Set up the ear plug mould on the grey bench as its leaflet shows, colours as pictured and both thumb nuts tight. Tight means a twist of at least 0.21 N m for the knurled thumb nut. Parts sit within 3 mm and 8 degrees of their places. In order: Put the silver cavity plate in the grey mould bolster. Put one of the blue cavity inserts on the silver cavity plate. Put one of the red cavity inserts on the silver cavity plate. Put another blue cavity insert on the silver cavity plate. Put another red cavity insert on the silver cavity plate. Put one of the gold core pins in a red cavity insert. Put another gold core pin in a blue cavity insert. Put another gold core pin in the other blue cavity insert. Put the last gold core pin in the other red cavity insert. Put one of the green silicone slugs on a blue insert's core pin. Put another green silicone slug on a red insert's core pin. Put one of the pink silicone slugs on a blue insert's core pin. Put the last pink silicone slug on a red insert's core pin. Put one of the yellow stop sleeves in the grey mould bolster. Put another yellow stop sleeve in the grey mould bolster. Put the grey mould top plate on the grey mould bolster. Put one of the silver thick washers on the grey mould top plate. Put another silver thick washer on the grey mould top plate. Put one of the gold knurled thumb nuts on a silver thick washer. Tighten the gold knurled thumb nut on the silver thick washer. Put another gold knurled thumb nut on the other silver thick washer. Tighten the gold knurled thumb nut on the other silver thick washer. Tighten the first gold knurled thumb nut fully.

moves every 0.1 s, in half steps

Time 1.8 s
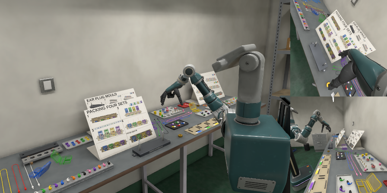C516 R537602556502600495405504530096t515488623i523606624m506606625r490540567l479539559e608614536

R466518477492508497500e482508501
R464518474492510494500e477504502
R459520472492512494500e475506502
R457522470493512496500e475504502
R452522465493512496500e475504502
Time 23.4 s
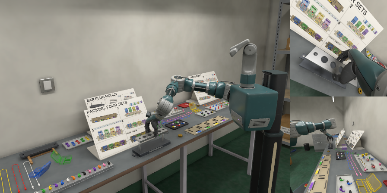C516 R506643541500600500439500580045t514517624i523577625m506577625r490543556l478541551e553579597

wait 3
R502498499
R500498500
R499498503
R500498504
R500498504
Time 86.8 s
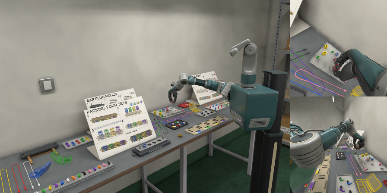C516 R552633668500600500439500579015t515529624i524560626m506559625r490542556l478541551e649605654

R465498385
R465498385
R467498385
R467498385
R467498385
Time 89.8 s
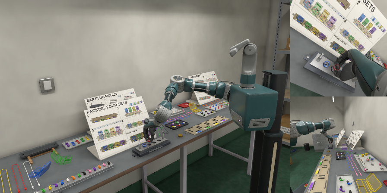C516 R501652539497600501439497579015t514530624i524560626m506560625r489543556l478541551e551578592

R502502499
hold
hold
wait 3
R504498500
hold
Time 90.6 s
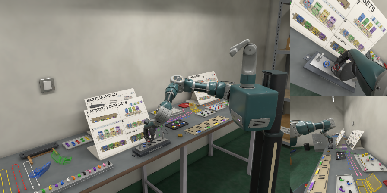C516 R502652540496600501439497579015t514530624i524560626m506560625r489543556l478541551e551579592

hold
hold
Rt503517494i498488495
hold
hold
R499506498
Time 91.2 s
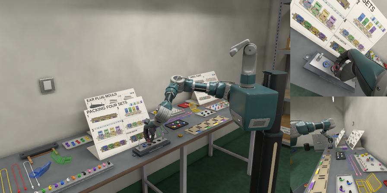C516 R502652540496600501439497579015t514530624i525560626m506560625r489543556l478541551e551579592

R500512500
R500516500
R502512499
hold
Rt504517495i497488496
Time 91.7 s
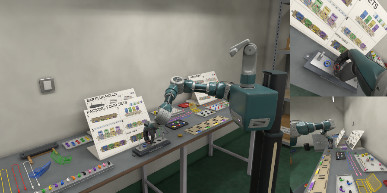C516 R501655540496600501439497579015t514530624i525560626m506560625r489543556l478541551e551581591

hold
hold
R502506499
R502512499
R502510499
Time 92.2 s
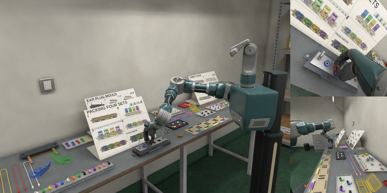C516 R501657540496600501439497579015t515530624i525560626m506559625r489543556l478541551e551581591

hold
R501500497
hold
hold
Rt501509498i498493498m500497499
Rt500501500i500501500m500499500
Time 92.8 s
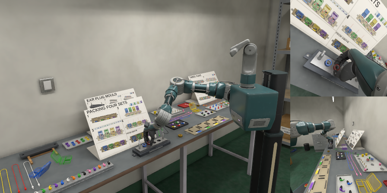C516 R501657540496600501439497579015t515529624i525560626m506560625r489543556l478541551e551582591

Rt500499500m500501500
Rt500499500i500502500m500502500
Rt500498500i500502500m500502500
Rt501498500i500503500m500503500
Rt501491500i500510500m500511500r500499504l500499503
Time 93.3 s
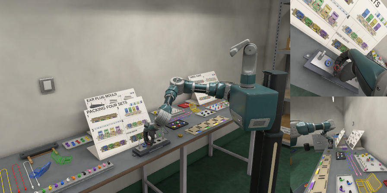C516 R501657540496600501439497579021t515527624i525563626m506563626r489543556l478541551e551582591

Rt501489500
Rt500490500i499507500r500498507l501498506
Rt500498500m501502500
Rt499503500i499500499r500501503l500500503
Rt500505500r500500502l500500502
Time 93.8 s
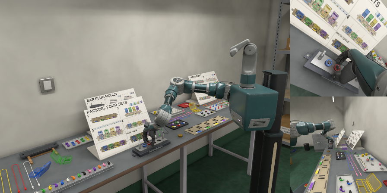C516 R501657540496600501439497579039t515518624i524572626m506573626r490541563l478539557e551582591

Rr500500502
Rt500502500r500499503
R502490499r500499501l501500501
R502476499r500499501l501500501
R504456498e504474504
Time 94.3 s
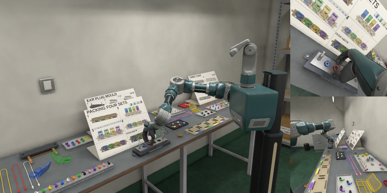C516 R501655540496600501439497579036t515521624i524572625m507573626r490540566l479539559e551581592

R504438498e507464505
R511424486e507460501
R528418466e505460488
R546430439e500466469
R563462420e495474445
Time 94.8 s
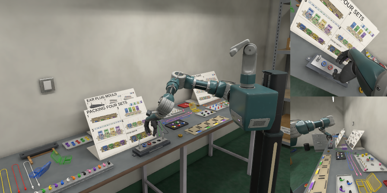C516 R506638534496600501439497579036t515521624i524572625m507573626r490540566l479539559e552571589

R573488435e499468453
R573498481500504500500e508462485
R561498541500506500500e520454532
R539500588499508498500e528464571
R520500613499508498500e533482598
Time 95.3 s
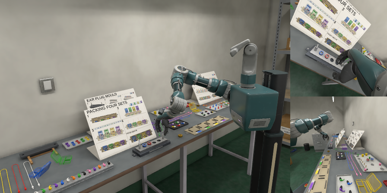C516 R521636534496600501442497581036t515521624i524572625m507573626r490540566l479539559e555561590

R513500621499506498500e538500608
R512500619501506497500e544504607
R513500616501506497500e551508602
R513500616502508499500e558508599
R513500616500506500500
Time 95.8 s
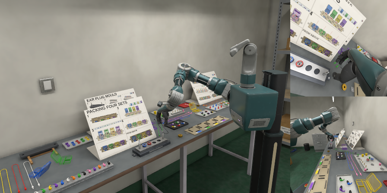C516 R523636565497600501447498585036t515521624i524572625m507573626r490540566l479539559e567562617

R513500616500506500500
R513500616500506500500
R513498616502508499500
R513498616502508499500
R513498616502508499500
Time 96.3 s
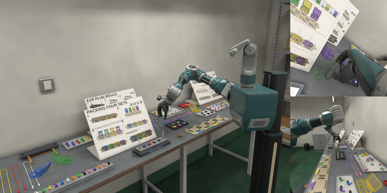C516 R526636596498600500451499587036t515521624i524572625m507573626r490540566l479539559e587569639

R511500617500506500500
R511500617500506500500
R513500616500506500500
R512498615502506499500
R512498615502506499500
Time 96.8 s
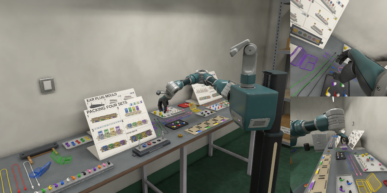C516 R528636626499600500456499590036t515521624i524572625m507573626r490540566l479539559e608581652

R511500617500508500500
R514500618500508500500
R513500616500508500500
R512498615500506500500
R511498617502506499500
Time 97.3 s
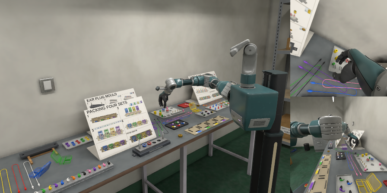C516 R531637656500600499462500592036t515521624i524572625m507573626r490540566l479539559e622589656

R511498617503506501500
R513500616501506502500
R513498616501506502500
R513502616500508500500
R511508613500508500500
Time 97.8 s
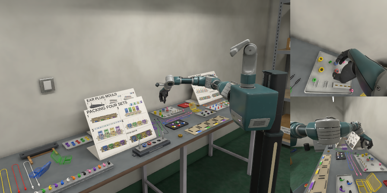C516 R533637687500600499467501594036t515521624i524572625m507573626r490540566l479539559e626592656

R509532594
R506564566503504501500
R503578534
R501570511
R502546499
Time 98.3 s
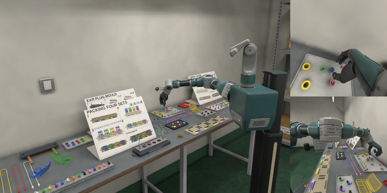C516 R535651703500600500470500595035t515521624i524572625m507573626r490540566l479539559e623591656

R503522496
hold
hold
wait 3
R500496496
hold
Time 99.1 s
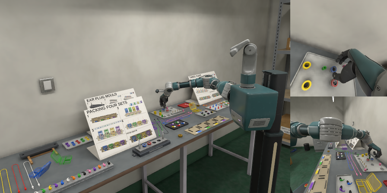C516 R535654702500600500470500595035t515521624i524572625m507573626r490540566l479539559e623591656

hold
hold
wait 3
R504514496
R505528493
R506530495
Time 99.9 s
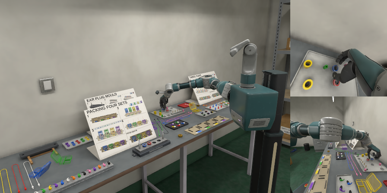C516 R535658702500600500470500595035t515521624i524572625m507573626r490540566l479539559e623591656

R503520496
R503510496
R503502496
hold
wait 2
Rt500505500i500496500m500494499
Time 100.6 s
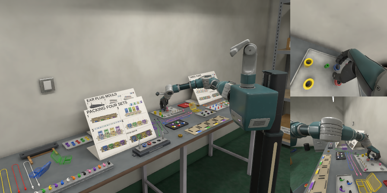C516 R535660702500600500470500595035t515521624i524572625m507572626r490540566l479539559e622592656

hold
Ri500496500m500494500
Rt500504500i500496500m500496500
Rt500504500i500496500m500496500
Rt500504500i500496500m500495500
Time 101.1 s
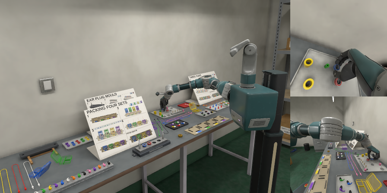C516 R535660702500600500470500595021t515529624i524565625m507564625r490540566l479539559e622592656

Rt500504500i500496500m500495500
Rt500499500i500496500m499500500
Rt500501500i499500500m500499500
Rt500508498i499498499m500496498r500500499
Rt501514496i499496498m500493497r500500497l500500497
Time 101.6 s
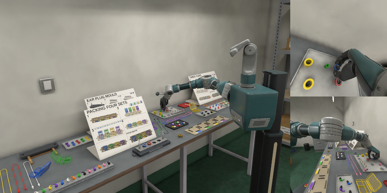C516 R535660702500600500470500595018t515530624i523563625m507562625r490540566l479539559e622592656

Rl501500497
R502490499i500495499r500500497
R502474499r500500497l501501498
R503454496i499494499l500500498
R503436496r500500497l500500498
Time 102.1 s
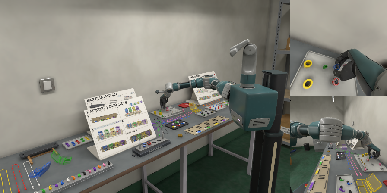C516 R535654701500600500470500595016t515531624i524563625m506562625r490540561l479540555e623592656

R503416492r500501497l500500498
R502396486i499494498m499493498l500501498
R497402459500498500500t501513496i499493498m499492497r500501497l500501498
R495430422500496500500t501515496l500501498
R491464393499494498500t501516495i499492497m500492496r500501498
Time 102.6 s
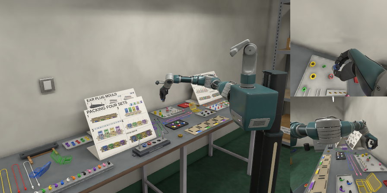C516 R534634691499600500468500595016t515531624i524563625m506561625r490541557l478541552e626591656

R490484382499494498500l500501499
R488496377500494500500m500492497r500501499
R488500377500492500500
R490500376500492500500
R490498376499494498500r500502499
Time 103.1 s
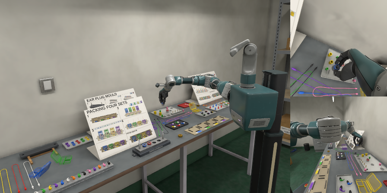C516 R531633661499600501462499593015t515531624i524562625m506561625r490542556l478542551e624590656

R489500374499494498500e461480493
R487500375497494499500e453474490
R488498377498492501500e449472487
R489498378500492500500e437472482
R489498378500494500500e434470479
